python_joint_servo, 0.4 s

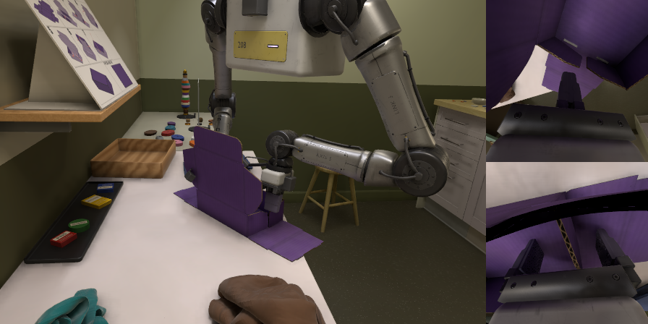R joints -25 28 -46 118 -3 -79 48, 118 -138 16, 5 0 -100, 9 -100 0, 90. L joints -15 33 -67 130 -12 -93 -1, 106 109 90, 18 3 -98, -93 -32 -18, 0. Torso joints 492. Base. Camera 703 710 507, -60 -73 -33, -78 62 4
right.servo_j([-0.433, 0.487, -0.811, 2.053, -0.051, -1.377, 0.830])
right.gripper.move(0.090)
left.servo_j([-0.254, 0.572, -1.172, 2.266, -0.207, -1.619, -0.022])
left.gripper.move(0.000)
torso.move(0.492)
base.move(0.000, 0.000, 0.000)

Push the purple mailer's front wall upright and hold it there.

right.servo_j([-0.436, 0.485, -0.813, 2.034, -0.062, -1.360, 0.834])
left.servo_j([-0.556, 0.689, -0.754, 2.259, 0.025, -1.403, 0.570])
torso.move(0.491)
